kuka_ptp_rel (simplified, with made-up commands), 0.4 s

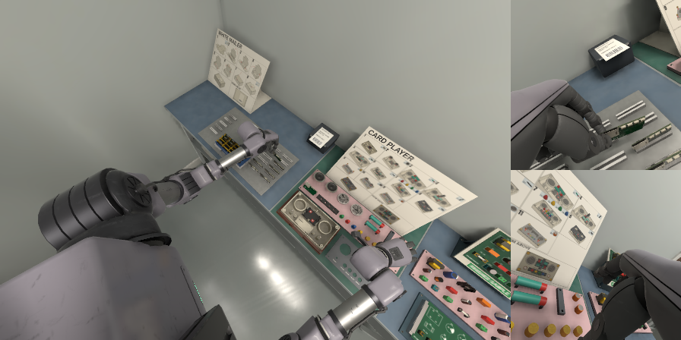R joints 12 -4 90 151 47 -156, 619 -190 138, 34 -19 -92, 88 -27 38, 96, tips 15 -12 123, 26 105 124, 5 106 125, -16 106 122, -40 102 103. L joints 6 23 88 25 -55 12, 525 409 89, 4 -17 -99, -98 -19 -1, 0, tips 22 -37 125, 21 -52 124, 5 -36 73, -11 -33 67, -26 -32 63. Torso joints 578. Base. Camera 193 51 869, 23 36 -90, 84 -55 0

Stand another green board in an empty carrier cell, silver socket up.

L: PTP_REL {A1 -10.12, A2 -0.50, A3 14.76, A4 -31.20, A5 -9.97, A6 -2.88}
